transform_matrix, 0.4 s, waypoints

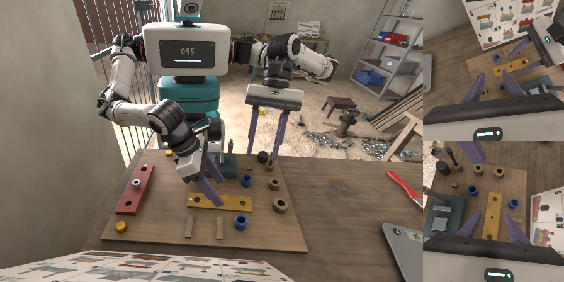R 571 84 955, 6 48 -88, 99 -14 -1, 70. L 549 192 1069, 45 -16 -88, -34 -94 0, 52. Base. Camera 920 21 1390, -80 8 -60, 8 100 3
right matrix: 0.128 0.990 0.065 0.571 0.866 -0.143 0.479 0.084 0.483 -0.005 -0.876 0.955; gripper: 0.070
left matrix: 0.825 -0.344 0.448 0.549 -0.303 -0.939 -0.163 0.192 0.477 -0.001 -0.879 1.069; gripper: 0.052
base: 0.000 0.000 0.000

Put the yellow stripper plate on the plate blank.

right matrix: 0.128 0.989 0.068 0.571 0.864 -0.145 0.481 0.090 0.486 -0.003 -0.874 0.939
left matrix: 0.825 -0.346 0.448 0.565 -0.305 -0.938 -0.164 0.215 0.477 -0.001 -0.879 1.069
